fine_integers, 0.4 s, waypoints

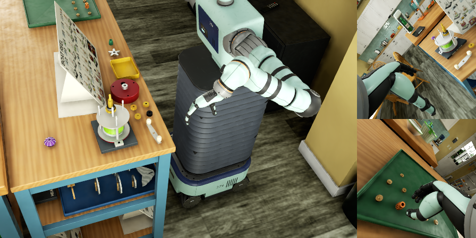R 459 -674 77, 0 0 -100, 93 -36 0, 26, tips 12 20 104, 20 59 105, 5 58 105. L 356 446 249, 0 0 -100, -100 0 0, 81, tips 13 10 103, 18 -89 104, 3 -90 105. Base. Camera 842 1217 1188, -32 -61 -73, -92 39 8
45880,-67380,7653,-25870,-17794,-54,2611,1228,1994,10444,2009,5886,10506,531,5844,10507,35594,44588,24947,22219,-22198,-24,8060,1269,1032,10331,1783,-8902,10426,343,-8951,10525,0,0,0

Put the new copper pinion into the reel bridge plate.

46478,-66696,4490,-25791,-17904,-40,2584,1235,2137,10445,2008,5789,10505,530,5747,10505,35583,44705,24900,22208,-22189,1,8060,1269,1032,10331,1783,-8902,10426,343,-8951,10525,1,-2,0
